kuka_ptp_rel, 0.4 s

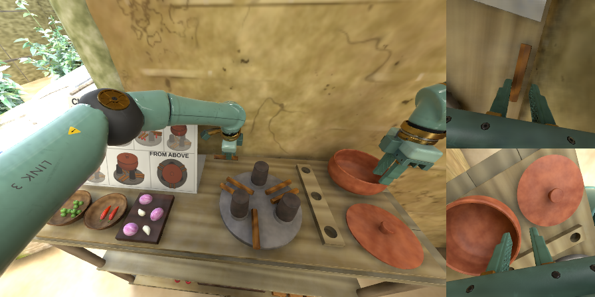R joints 122 64 -111 90 -114 111 -86, 505 -410 940, -11 3 -99, -96 26 11, 30. L joints 111 -2 -124 56 122 -70 165, 656 20 852, 26 1 -96, 96 -1 26, 29. Torso joints 241. Base. Head 5 41. Camera 193 7 1283, 75 6 -66, 8 -100 0

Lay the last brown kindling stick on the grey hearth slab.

R: PTP_REL {A1 -0.05, A2 -0.07, A3 0.00, A4 -0.09, A5 0.02, A6 -0.03, A7 -0.01}
L: PTP_REL {A1 -1.59, A2 0.08, A3 -0.42, A4 -0.11, A5 -1.98, A6 2.05, A7 0.07}
